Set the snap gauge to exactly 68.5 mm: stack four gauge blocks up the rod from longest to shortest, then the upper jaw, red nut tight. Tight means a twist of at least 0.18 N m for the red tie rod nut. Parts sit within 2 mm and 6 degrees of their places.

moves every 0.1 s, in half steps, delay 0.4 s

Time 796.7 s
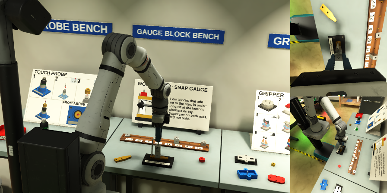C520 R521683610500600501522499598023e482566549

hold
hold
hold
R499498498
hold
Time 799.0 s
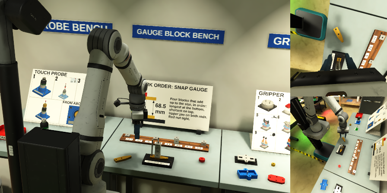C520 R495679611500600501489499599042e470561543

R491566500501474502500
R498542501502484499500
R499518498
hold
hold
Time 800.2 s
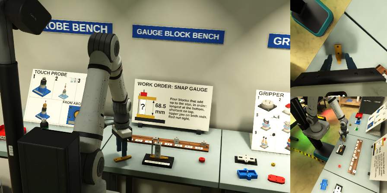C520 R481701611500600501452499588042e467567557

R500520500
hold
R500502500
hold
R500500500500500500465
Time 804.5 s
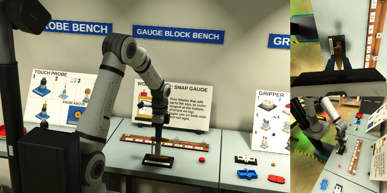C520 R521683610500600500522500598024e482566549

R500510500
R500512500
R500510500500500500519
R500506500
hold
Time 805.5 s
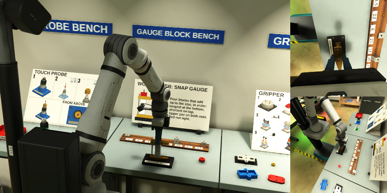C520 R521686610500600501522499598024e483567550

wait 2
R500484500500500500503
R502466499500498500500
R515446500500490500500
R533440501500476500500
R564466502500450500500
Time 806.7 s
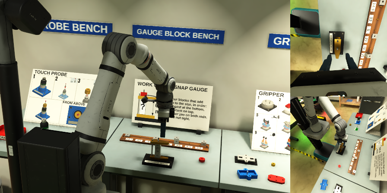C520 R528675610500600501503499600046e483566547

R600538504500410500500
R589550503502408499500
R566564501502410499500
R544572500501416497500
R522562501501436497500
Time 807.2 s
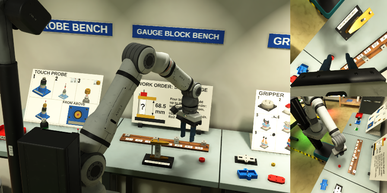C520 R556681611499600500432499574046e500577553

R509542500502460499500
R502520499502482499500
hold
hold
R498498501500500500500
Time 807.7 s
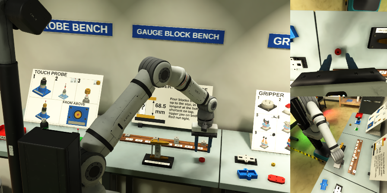C520 R572697611500600500400500508046e513589559

R500500500500498500493
R500504500500494500500
R500512500500488500500
R501526502500486500500
R501536502500488500500
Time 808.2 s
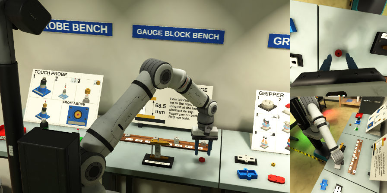C520 R572700611500600501400500500046e514590559

R500534500500492500500
R499522498
R499510498
R500504500
hold
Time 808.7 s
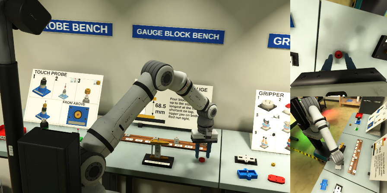C520 R572705612500600501400500490039e515593561

R500500500500500500462
hold
hold
hold
hold
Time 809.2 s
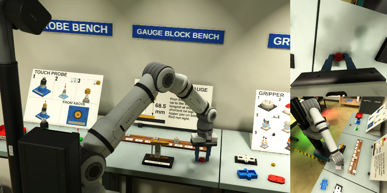C520 R572708612500600501401500489039e516594562

hold
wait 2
R500482500
R498464501500496500500
R496438500500470500500
R488422499500440500500
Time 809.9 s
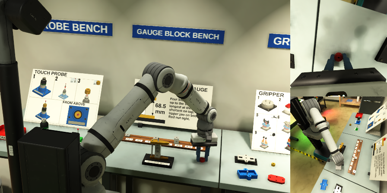C520 R572708612500600501401500489027e516594562

R471418498500416500500
R451426498500406500500
R431438498500402500500
R415448496498400501500
R404456496498400501500
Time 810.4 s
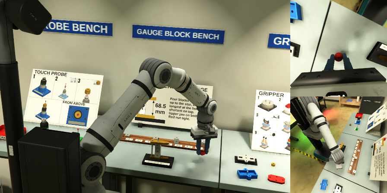C520 R571697612500600501405500468027e512589559

R401460498500402500500
R400466496501402502500
R400472496501402502500
R403484497500406500500
R411494496500414500500
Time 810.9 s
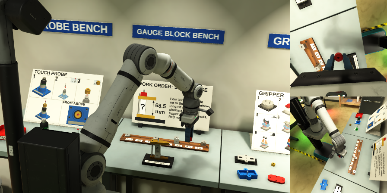C520 R553681611500600500465500406027e498575553

R433500497501436502500
R458502499499460503500
R480502500499480503500
R494500501500494500500
hold
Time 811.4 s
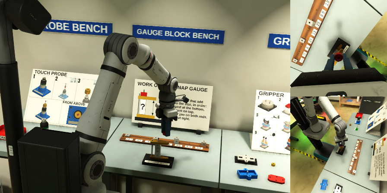C520 R527675610501600501548500412027e482565546

hold
R500506500
R500512500
R500516500
R500516500
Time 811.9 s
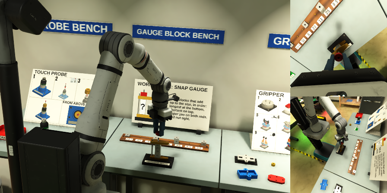C520 R521675610500600501564500423027e480564545

R499516498
R499516498
R500514500
R501512502
R500506500
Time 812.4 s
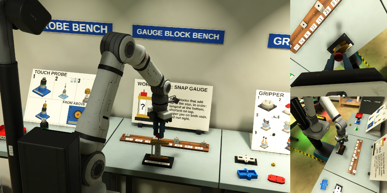C520 R521678610500600501564500423027e481565547

hold
hold
R500502500500544500500
R500502500500590500500
R500502500500610500500
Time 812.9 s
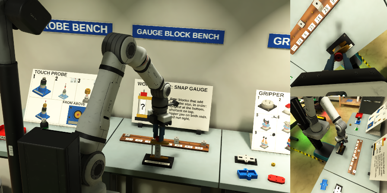C520 R521682610500600500564500423027e482566548

R500502500500612500500
R500502500500614500500
R500502500500614500500
R500502500500612500500
R500502500500612500500
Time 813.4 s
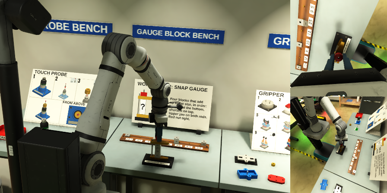C520 R521682610500600500508500400027e482566548

R500502500500614500500
R500502500500614500500
R499502498500612500500
R499500498500612500500
R499500498500614500500
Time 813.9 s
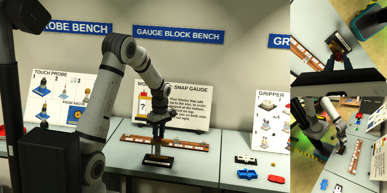C520 R521682610500600501420500441027e482566548

R499500498500614500500
R499500498500612500500
R499500498500612500500
R499500498500612500500
R497500499500612500500
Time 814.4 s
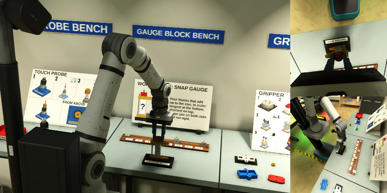C520 R522682610500600501407500538027e482566548

R497500499500612500500
R497500499500612500500
R497500499501612502500
R498500501501614502500
R498500501500614500500
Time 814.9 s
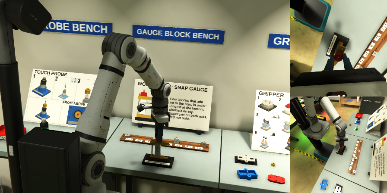C520 R522682610500600501483499598027e482566548

R498500501500612500500
R498500501501612502500
R498500501501612502500
R498500501500612500500
R498500501500604500511
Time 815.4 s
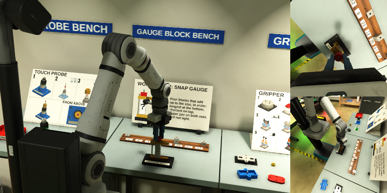C520 R522682610501600501575499566027e482566548

R498500501500566500500
R500500500500526500500
R500500500
hold
hold
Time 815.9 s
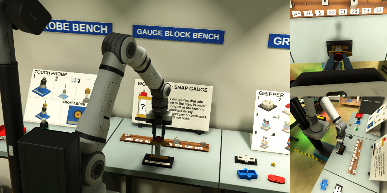C520 R521682610500600501597500477028e482566548

R500500500500456500500
R500500500500414500500
R500498500500394500500
R500498500500392500500
R500500500500392500500
R500500500500394500500
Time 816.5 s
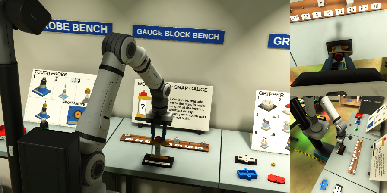C520 R521682610500600501598500483038e482566548

R500500500500394500500
R500500500500392500500
R500500500500392500500
R500500500500392500500
R500498500500392500500
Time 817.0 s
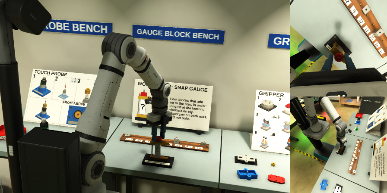C520 R521682610500600501570499571038e482566548

R500498500500394500500
R500500500500394500500
R500500500500392500500
R500500500500392500500
R500500500500392500500
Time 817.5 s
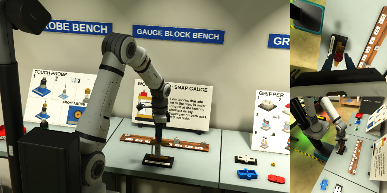C520 R521682610500600501480499598038e482566548

R499500498500394500500
R502500499500394500500
R502498499499392498500
R500500500499392498500
R497500499500392500500
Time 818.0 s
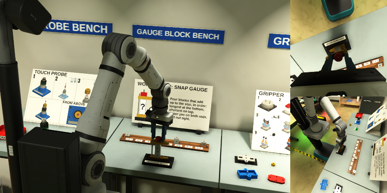C520 R521682610500600501408499538038e482566548

R500500500500392500500
R500500500500394500500
R500500500500394500500
R500500500500392500500
R500498500500392500500
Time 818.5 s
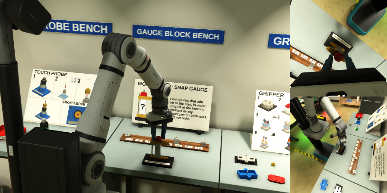C520 R521682610500600500417500445038e482566548

R500498500500394500500
R500500500500400500500
R500500500500436500500
R500500500500476500500
hold
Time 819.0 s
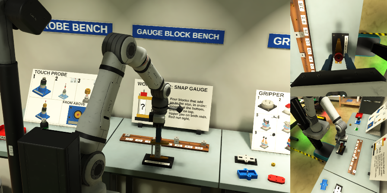C520 R521682610500600500499500400038e482566548

R499500498501500502462
R500500500
R500500500500500500500
hold
hold
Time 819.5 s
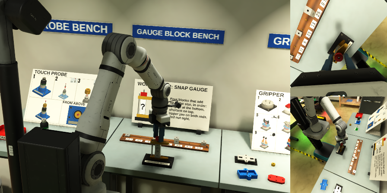C520 R521682610500600500545500411038e482566548

hold
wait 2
R500500500500546500500
R500500500500592500500
R500500500500614500500
R500500500500614500500
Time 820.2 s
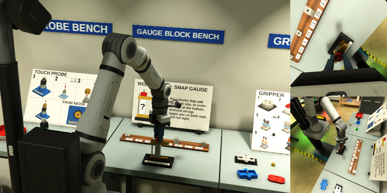C520 R521682610500600500545500411027e482566548

R500500500500614500500
R500498500500614500500
R500498500500616500500
R500498500500616500500
R500498500498614501500
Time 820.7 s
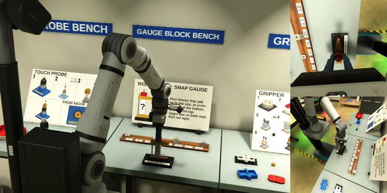C520 R521682610500600501474501403027e482566548

R500498500498614501500
R500498500500614500500
R500498500500614500500
R500498500500614500500
R500498500500616500500
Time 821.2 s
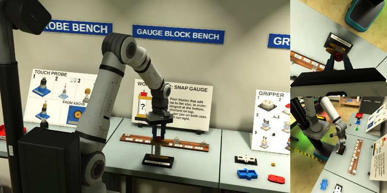C520 R521682610500600501403500474027e482566548

R500498500500616500500
R500498500500614500500
R500498500500614500500
R500498500500614500500
R500498500500614500500
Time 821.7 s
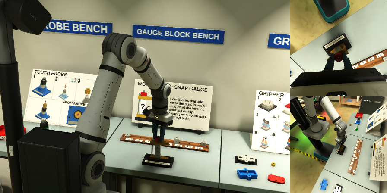C520 R521682610500600501429500570027e482566548

R500498500500614500500
R500498500500616500500
R500498500500616500500
R500498500500614500500
R500498500500614500500
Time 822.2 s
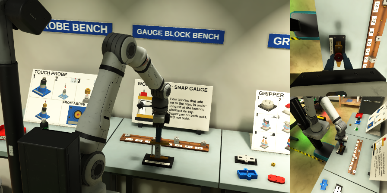C520 R521682610500600501524499597027e482566548

R500498500500614500500
R500498500500608500511
R500498500500568500500
R500498500500526500500
hold
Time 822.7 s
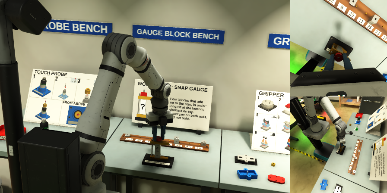C520 R521682610500600501596500528027e482566548

hold
hold
R500500500500458500500
R500500500500414500500
R500500500500394500500
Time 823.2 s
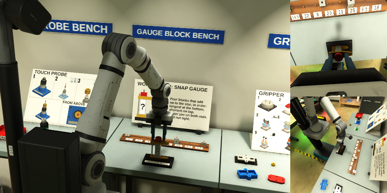C520 R522682610500600501597500477038e482566548

R500500500500394500500
R500498500500394500500
R500498500500394500500
R500500500500394500500
R500500500500394500500
